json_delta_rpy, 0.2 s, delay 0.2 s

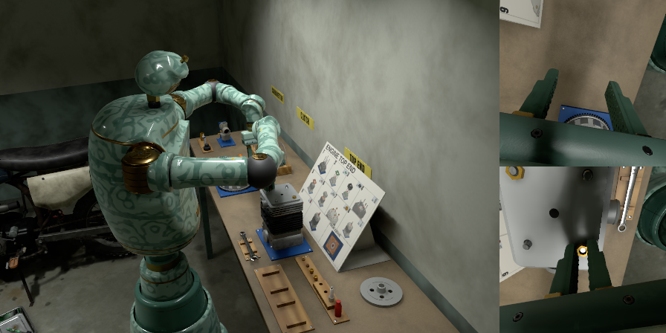R 398 38 212, 0 0 -100, -85 -53 0, 12. L 370 251 207, 7 -20 -98, -97 -26 -1, 56. Base. Camera 380 -1330 976, -3 89 -45, 100 0 -6

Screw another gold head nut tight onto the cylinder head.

{"right": {"position": {"x": -0.4, "y": 0.0, "z": -0.2}, "rotation": {"roll": 0.0, "pitch": -0.1, "yaw": 9.4}, "grip": 0.21}}
